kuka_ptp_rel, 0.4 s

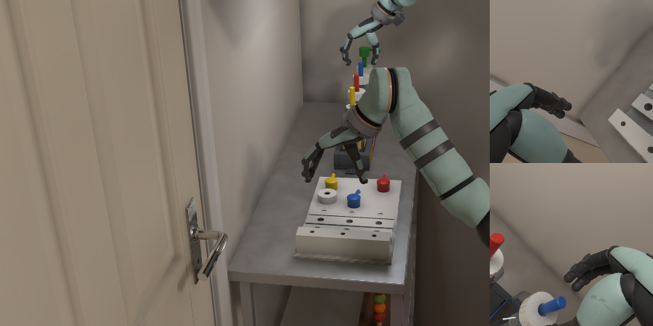R joints 86 68 -95 80 97 -43 39, 611 -322 198, 0 0 -100, 99 16 0, 50, tips 12 8 104, 20 71 105, 5 70 106. L joints 28 27 2 115 66 -128 64, 490 292 190, 0 1 -100, -100 -9 0, 81, tips 13 10 103, 18 -89 104, 3 -89 105. Torso joints 338. Base. Camera 121 1466 828, 38 -81 -44, -92 -39 -7

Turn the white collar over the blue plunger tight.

R: PTP_REL {A1 -3.79, A2 -2.40, A3 -0.65, A4 -1.81, A5 -4.33, A6 4.41, A7 0.79}
R: GRIP(49.7)
L: PTP_REL {A1 -0.39, A2 0.63, A3 -0.59, A4 -0.06, A5 -0.19, A6 1.05, A7 0.02}
SET_torso({t1 2.3})
